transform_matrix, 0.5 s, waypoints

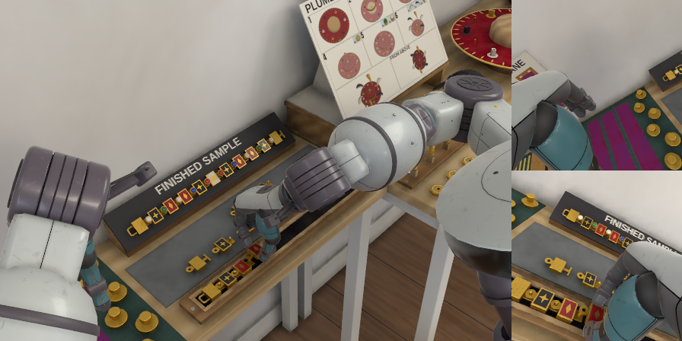R 649 -35 829, 2 11 -99, 100 -9 1, 12, tips 21 35 153, 23 81 154, 9 55 79. L 641 321 1079, 0 0 -100, -100 0 0, 119, tips 22 14 152, 30 -130 154, 6 -130 154. Base. Camera 72 514 1689, 55 -53 -64, -72 -69 -5
right matrix: 0.092 0.996 0.016 0.649 0.990 -0.094 0.108 -0.035 0.109 0.006 -0.994 0.829; gripper: 0.012; thumb: 0.021 0.035 0.153; index: 0.023 0.081 0.154; middle: 0.009 0.055 0.079
left matrix: 0.000 -1.000 0.000 0.641 -1.000 0.000 0.000 0.321 0.000 0.000 -1.000 1.079; gripper: 0.119; thumb: 0.022 0.014 0.152; index: 0.030 -0.130 0.154; middle: 0.006 -0.130 0.154
base: 0.000 0.000 0.000

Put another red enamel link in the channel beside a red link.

right matrix: 0.079 0.997 0.019 0.649 0.992 -0.081 0.099 -0.034 0.100 0.011 -0.995 0.814; thumb: 0.021 0.034 0.153; index: 0.023 0.082 0.155
left matrix: 0.000 -1.000 0.000 0.642 -1.000 0.000 0.000 0.321 0.000 0.000 -1.000 1.079
